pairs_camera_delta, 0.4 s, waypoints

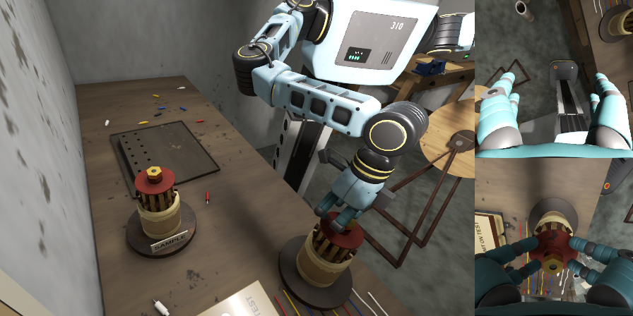R 203 126 474, -11 76 64, 79 -32 52, 38, tips 19 -27 112, 19 27 111, -19 27 111, -19 -26 111. L 570 -131 466, -11 77 63, -99 -4 -13, 112, tips 19 66 131, 19 -66 131, -19 -66 131, -19 66 131. Base. Camera 1390, 11 -77 -63

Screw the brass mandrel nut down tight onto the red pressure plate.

R: position x=-7 y=+11 z=-14 rotation rx=+6.5 ry=-47.3 rz=-39.1 grip=+1 thumb thumb_x=+0 thumb_y=+0 thumb_z=+0 index index_x=+0 index_y=+0 index_z=+0 middle middle_x=+0 middle_y=+0 middle_z=+0 ring ring_x=+0 ring_y=+0 ring_z=+0 | L: position x=+0 y=+0 z=+0 | base forward=+0 left=+0 turn_left=+0.0
